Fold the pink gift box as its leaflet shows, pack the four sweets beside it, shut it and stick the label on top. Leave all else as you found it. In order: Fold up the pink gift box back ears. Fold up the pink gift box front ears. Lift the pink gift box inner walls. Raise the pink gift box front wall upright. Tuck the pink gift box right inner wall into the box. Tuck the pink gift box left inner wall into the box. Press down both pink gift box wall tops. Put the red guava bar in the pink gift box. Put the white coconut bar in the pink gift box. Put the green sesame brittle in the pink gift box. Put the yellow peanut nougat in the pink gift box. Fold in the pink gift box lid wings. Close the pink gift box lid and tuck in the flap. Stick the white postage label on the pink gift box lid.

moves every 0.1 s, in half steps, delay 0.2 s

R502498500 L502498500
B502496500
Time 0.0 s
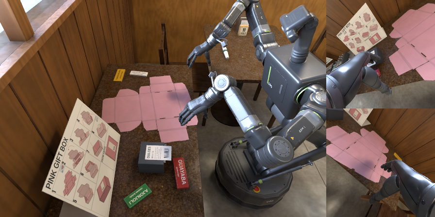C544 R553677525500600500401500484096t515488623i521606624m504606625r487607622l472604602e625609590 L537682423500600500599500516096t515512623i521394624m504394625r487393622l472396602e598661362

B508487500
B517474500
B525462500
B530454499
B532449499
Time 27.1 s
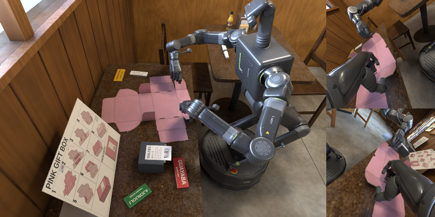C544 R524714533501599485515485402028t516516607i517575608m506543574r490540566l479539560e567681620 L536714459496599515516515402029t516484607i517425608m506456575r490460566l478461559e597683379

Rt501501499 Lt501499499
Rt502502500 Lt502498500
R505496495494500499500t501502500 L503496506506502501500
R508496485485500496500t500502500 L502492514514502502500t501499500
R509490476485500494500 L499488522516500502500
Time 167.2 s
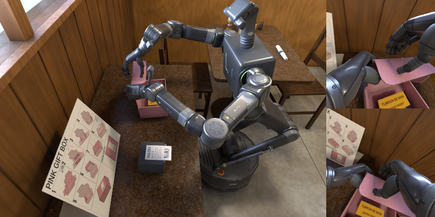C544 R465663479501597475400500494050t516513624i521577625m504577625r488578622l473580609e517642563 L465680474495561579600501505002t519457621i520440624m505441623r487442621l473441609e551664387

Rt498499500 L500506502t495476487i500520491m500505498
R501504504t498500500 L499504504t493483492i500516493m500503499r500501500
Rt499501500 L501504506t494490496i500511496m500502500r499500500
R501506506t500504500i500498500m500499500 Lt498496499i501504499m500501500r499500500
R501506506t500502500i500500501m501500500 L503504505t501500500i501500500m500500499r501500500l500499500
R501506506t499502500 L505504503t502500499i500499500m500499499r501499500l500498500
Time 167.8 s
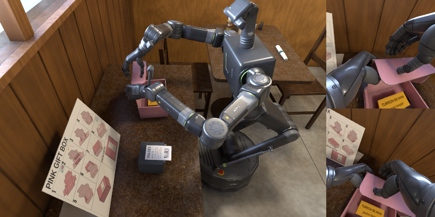C544 R465663479501597475400500494048t515514624i521577625m504577625r488578622l473580609e517642564 L465680474495561579600501505003t517458621i519440624m505440623r487442622l473441609e551664387

R501506506t499501500i499500500 L507502497t501499499l500499500
R501506506t498502500i500500499 L509500484t500500499m500499500r500499500l500499500
R501508506t498503500i500499499m499499500r500499500l500499500 L511498465t500503500i500497500m500496501r500496500l500496500
R501514504t498506500i500497500 L510496447t498515502i500489500m500488502r500487500l499487500
R503520505t499512498i500493499m500497499r500498500l500498500e500506508 L510496437t497519502i501486500m500487502e532496472
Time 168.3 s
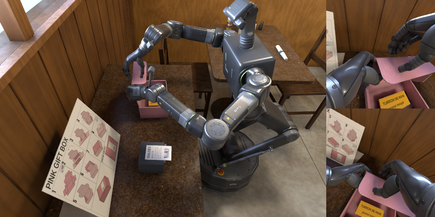C544 R465664480502597474400500494048t517515624i521577625m505577625r488578622l473580609e517642564 L466681472496562579600500505008t519461621i520437625m505439623r488441622l473439609e552664386

R517522505t500520496i500489499m500495499 L508498430t497518502i501490500m500492501l500491500e534496472
R535520507500500502500t500519496m500494499 L506498430500502500500t498508502i501498501m499499501r499497500
R552522506499500504500t498496501i500504501m500501501 L505498454t499501501i500503501
R560528506500500510500i500505501m500502501r500498500l500498500
R564534506498500518500t497489502i500505501 Li500502500
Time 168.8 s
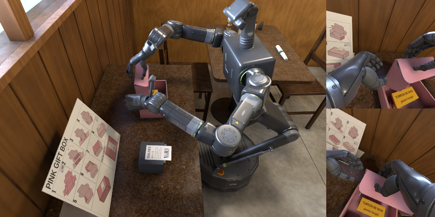C544 R471668480501597474400499494029t517528623i521571625m504572624r488576622l473578609e517643567 L468681455496561579600501505040t515481624i521425625m504427625r488428622l473426609e561664379

R564540508499500528500i501500500m500499500r500498500l500498500
R562540508499500535500i500498500
R560544506499500536500m501500500r500498500l500498500e502520513
R554550507497500536500t499510499i499496499m500498500r500494500l500494500e501524506
R548552505497500534500
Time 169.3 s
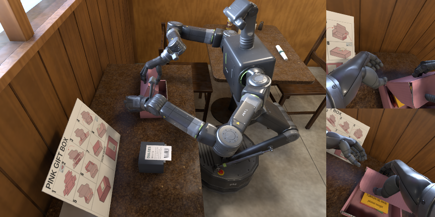C544 R486675481479594473403477495044t516515625i521574626m504574625r488574622l473576609e518648574 L468681454496561579600500505036t515479624i521428625m504428625r487428622l473426609e562665378

R530536504498500520500r500499500
R510518502t500511499r500498499 L500498502
hold
Rm500499499r500498499
Rr500499500
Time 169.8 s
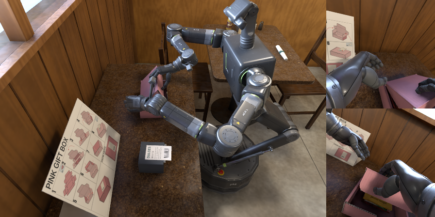C544 R494682482462588472409459495041t515516625i521571625m504573625r488573622l473571609e518652574 L468681454496562579600500505036t515479624i521428625m504428625r487428622l473426609e562664378

hold
Rm500498500
Rt500509499
hold
hold
Rt501509499
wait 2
R515526505501502515500 L518496500490494510500
R531546506499502526500 L538494493481488523500
R536556505497500526500 L550492485478488528500
R526550503498500518500t499507499i500497500m500497499r500498499e497534483 L547494481478488528500t500499500i500501500
R516546503501500506500t499507499e498524487 L542500474478488528500
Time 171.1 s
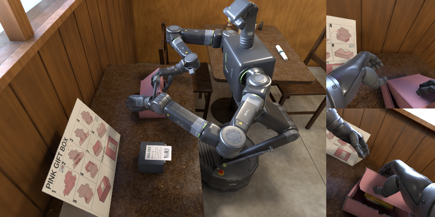C544 R497687482454584472413451495039t516519625i521572625m504573625r488573622l473570609e517655572 L471681453488566574599508509036t515479624i521428625m504428625r487428622l473426609e566663375

R510540502502500492500t499505499r500498500 L537504467480488531500
R509530504502502478500t500502500i500501500m500500501r500500501 L534504460480488531500
R514522503504504468500t501500500i500502500m500501501r500501501 L531506455480488531500
R518520503508502461500t501498500i500503500m500502500r500502500l500501500e502502500 L528508449478490530500
R520520502508502461500t501499500i500501500m500499500r500500499l500499500 L525508446476490528500
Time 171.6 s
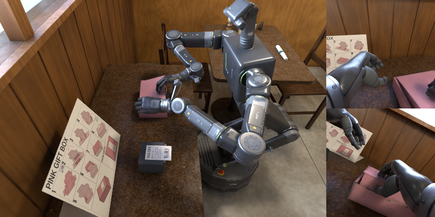C544 R501697482453584472414450495036t516520624i521569625m504573625r488572622l473570609e517662570 L481681444462572558592536515035t515478624i521429625m504428625r487428622l473426609e580664368

R518516503506502460500t500498500i500501500m500499500r500500499l500501500 L523506443476490528500
R514516503505502462500t500497500i500503500m500501500r500502500l500503500 L522506439476490528500
R506510501505500466500t499492500i500508500m500508499r500509500l500510500e499498504 L521502437472490527500
R502508500503500474500t499494500i500508500m500509499l500512500e499496504 L521500435471490525500
R502508502501500484500i500506500m500508500 L525494434471492523500
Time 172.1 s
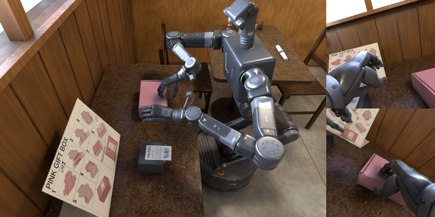C544 R507702483484596478402482495040t516518624i521572625m504575626r488574621l473571609e518663571 L486683429439569539578562513035t515478624i521429625m504428625r487428622l473426609e596664364

R500504502m500507501r500505501 L528490430469492522500i500501500m500501500
R500482502m500506502r500505501 L532486431469494520500
R497458505t499502500i500498500m500501502r500500501l499498500 L531482435470496519500
R486436520t500506499 L522486462479498512500
R475432542t500516498i500493500m500494499r500494500l500496500 L511492488i500499500
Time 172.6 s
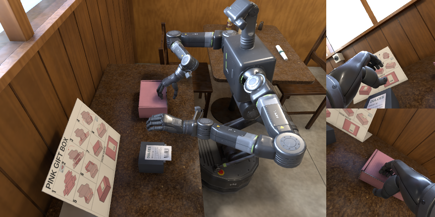C544 R508701483496598480400495495055t516512624i521581625m504584625r488582621l473583609e517661571 L492682410423561517562578500034t515478624i521429625m504429625r487428622l473426609e611656363

R465444564t500503500i500497500m500497499r500497500e517468567
R461464572m500495500r500497500
R474480550t500502500i500497500m500498500
Rt500497500i500501500m500497500
Ri500501500m500498500
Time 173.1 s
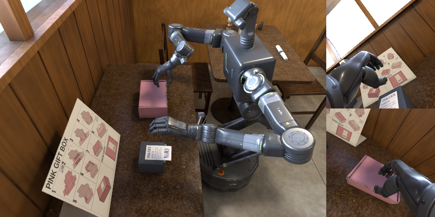C544 R500688494496598479400495495043t515520624i521576625m504580625r488578621l473579609e521654584 L495680404419558511558581493034t515478624i521429625m504429625r487428622l473426609e615651363

hold
L502496502
R501496504
hold
hold
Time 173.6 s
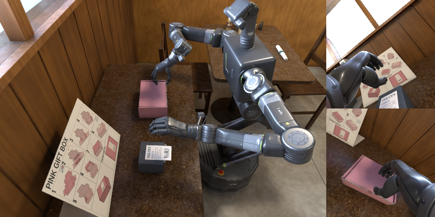C544 R499687496496598479400495495044t515517624i521576625m504576625r488577622l473579609e521654586 L494680404420558511558581493034t515478624i521429625m504429625r487428622l473426609e615651363

B499501500
B492504500
B479511500
B465518501
B456523501
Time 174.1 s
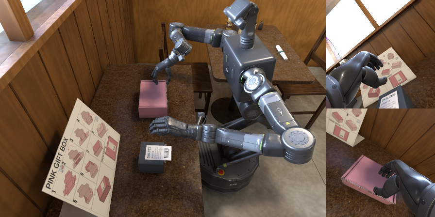C544 R500687496496598479400495495044t515517624i521576625m504576625r488577622l473579609e522654586 L495680404420559511558581493034t515478624i521429625m504429625r487428622l473426609e616651363

B451526501
B454525501
B463520501
B475513500
R493504507
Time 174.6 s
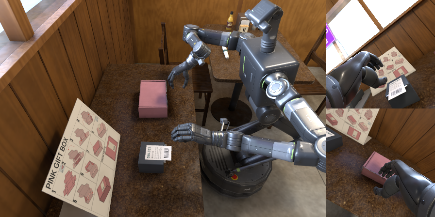C544 R524686485495598479400494494044t515517624i521576625m504576625r488577622l473579609e545654576 L520680393419558510558581494034t515478624i521429625m504429625r487428622l473426609e639651353

hold
hold
hold
hold
hold
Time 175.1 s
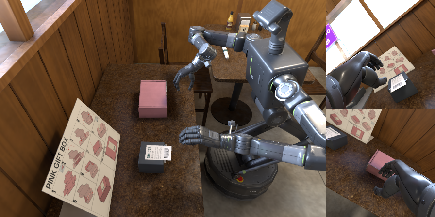C544 R529687484496598479400495495044t515517624i521576625m504576625r488577622l473579609e552654574 L524680392420559510558581493034t515478624i521429625m504429625r487428622l473426609e645651351

hold
hold
hold
hold
L502502502i500501500m500501500r500501500l500501500
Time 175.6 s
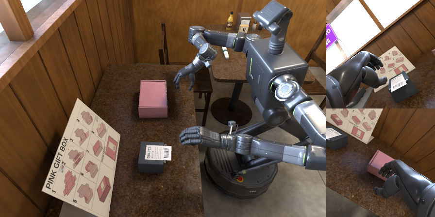C544 R530687483496598479400495495044t515517624i521576625m504576625r488577622l473579609e551654573 L525680391419558510558581494034t515478624i521429625m504429625r487428622l473426609e645651351

L498534502501500506500t500497500i500502500r500502500l500502500
L491570502500500512500t500490498i500505499m500503499r500503500l500503500
L487594504501500516500t500499500i500501500m500501500
L480596506501498516500t501491498i500506499m500504499r500502500l500502500
L462576509502500513500t500502501i500501500m500501500
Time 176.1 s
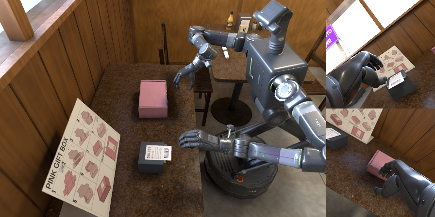C544 R530687483496598479400495495044t515517624i521576625m504576625r488577622l473579609e551654573 L524687391417555510555583494029t515475624i521431625m504430625r487430622l473428609e642655350

L443550509500500508500t500494499i500503500m500502500
L442522507t499504501i500498501m500500501
L452506507
L471496504
hold
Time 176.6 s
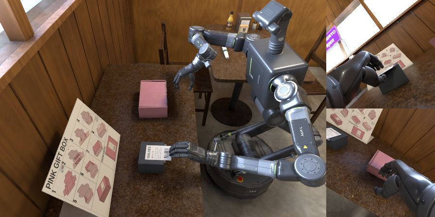C544 R529687483496598479400495495044t515517624i521576625m504576625r488577622l473579609e551654573 L513705393412547511546588495021t515470623i521434625m504433625r487432622l473430609e630673353

hold
Lt500498501i500504500m500504500r500503500l500502500
Lt500495500i500506500m500506500r500505500l500505500
Li500506500m500506500r500505500
Lt500494500i500507500m500506500r500505500l500504500
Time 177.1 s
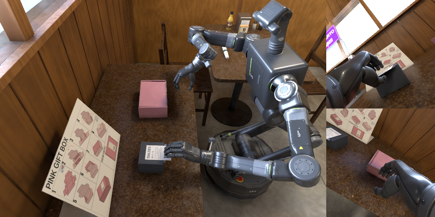C544 R530687483496598479400495495044t515517624i521576625m504576625r488577622l473579609e551654573 L509704393412547511547588495025t515474624i521433626m504433626r487432622l473430609e627675354

Lt500495500i500506500m500506500r500505500l500504500
Lt500496500i500507500m500506500r500505500l499504500
Lt500495500i500507500m500506500r500505500l499504500
Lt500495500i500506500m500506500r500505500l500504500
Lt500495500m500505499r500506500l500504500
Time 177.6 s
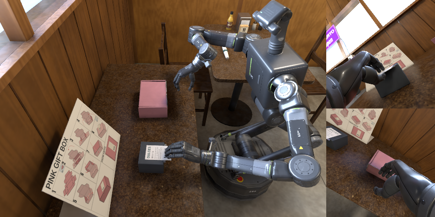C544 R529687483496598479400495495044t515517624i521576625m504576625r488577622l473579609e551654573 L509704393412547511547588495008t515466625i521443626m504443626r487440622l473437609e627675354

Lt500498500i500504499m500502499r500506500l500505500
Lt502484494i499511496m501505497r500508500l500509500
Lt504469484i498519491m501509495l500509500
L502496502t506460475i498525487m501512493
L504480503500500502500t505462477r502508496
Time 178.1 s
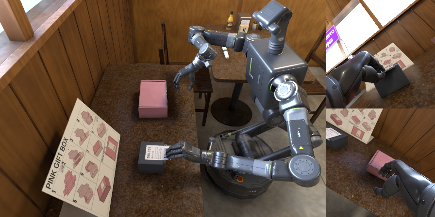C544 R529687483496598479400495495044t515517624i521576625m504576625r488577622l473579609e551654573 L509704393412547510546588495000t515462625i521448626m504448626r487449622l472444609e627675354

L504456503i496525487m502512494r503509495
L506426501499500504500t506464479i497526487r503510495
L506404501501500506500t505465479i497526486m501513493r501504498
L502394502500500508500
L502402502500500508500
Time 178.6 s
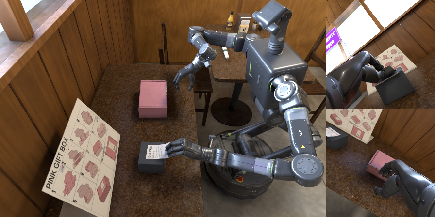C544 R529687483496598479400495495044t515517624i521576625m504576625r488577622l473579609e551654573 L509696393411545510545589494000t516457623i522449626m509448626r489457619l472451609e628672353

L502436502t505466480m496515492
L502472502
hold
hold
hold
